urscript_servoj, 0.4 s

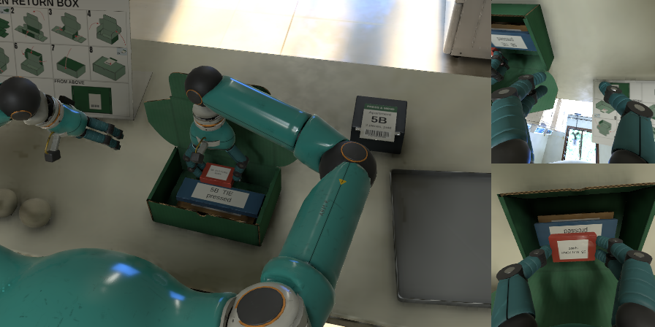R joints 106 37 -63 90 84 -99 -12, 514 -16 120, 0 -1 -100, 6 100 -1, 64, tips 0 -41 145, 12 40 146, -12 40 146. L joints 71 84 -25 132 77 -82 -29, 491 231 196, 48 -17 -86, 12 98 -12, 80, tips 0 49 146, 12 -48 147, -12 -48 147. Torso joints 381. Base. Camera -245 -333 1061, 63 21 -75, 25 -97 -6
servoj([1.8451, 0.6523, -1.0973, 1.5647, 1.4717, -1.7313, -0.2179]) # right
rq_move(126) # right
set_thumb([0.000, -0.041, 0.145]) # right
set_index([0.012, 0.040, 0.146]) # right
set_middle([-0.012, 0.040, 0.146]) # right
servoj([1.2318, 1.4673, -0.4425, 2.3087, 1.3412, -1.4242, -0.5145]) # left
rq_move(93) # left
set_thumb([0.000, 0.049, 0.146]) # left
set_index([0.012, -0.048, 0.147]) # left
set_middle([-0.012, -0.048, 0.147]) # left
set_torso([0.381])
set_base([0.000, 0.000, 0.0000])

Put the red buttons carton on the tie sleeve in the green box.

servoj([1.7743, 0.6148, -1.1381, 1.5414, 1.3922, -1.6569, -0.2286]) # right
rq_move(155) # right
set_thumb([0.000, -0.023, 0.142]) # right
set_index([0.012, 0.027, 0.145]) # right
set_middle([-0.012, 0.025, 0.145]) # right
servoj([1.2297, 1.4686, -0.4410, 2.3088, 1.3421, -1.4217, -0.5155]) # left
set_middle([-0.012, -0.049, 0.146]) # left
set_base([0.000, 0.000, -0.0001])
